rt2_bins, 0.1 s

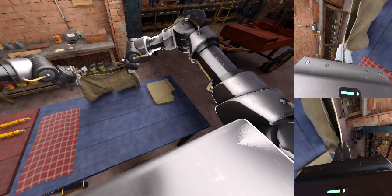R 757 -126 1132, 79 -1 -61, 61 0 79, 4. L 766 206 1130, 79 -2 -61, -61 2 -79, 3. Base. Camera 121 -28 1547, 58 -23 -78, -37 -93 0

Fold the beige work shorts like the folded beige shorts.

0 127 128 127 128 128 128 242 126 128 127 128 129 129 251 128 128 128
